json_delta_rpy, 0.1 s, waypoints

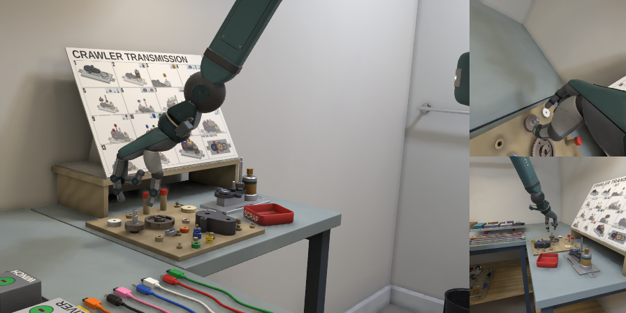R 687 181 78, 2 4 -100, 98 20 3, 26, tips 15 18 125, 15 75 125, 6 44 74. Base. Camera 125 1036 336, 39 -91 -17, -92 -40 5

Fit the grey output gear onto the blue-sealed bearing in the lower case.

{"arm": {"position": {"x": -0.3, "y": 0.0, "z": -41.2}, "rotation": {"roll": 0.1, "pitch": -0.2, "yaw": -0.4}, "grip": 0.28, "thumb": {"thumb_x": 0.1, "thumb_y": 0.1, "thumb_z": 0.0}, "index": {"index_x": -0.1, "index_y": -0.1, "index_z": 0.0}, "middle": {"middle_x": 0.0, "middle_y": 0.1, "middle_z": 0.2}}, "base": {"forward": 0.7, "left": 0.0, "turn_left": -0.1}}
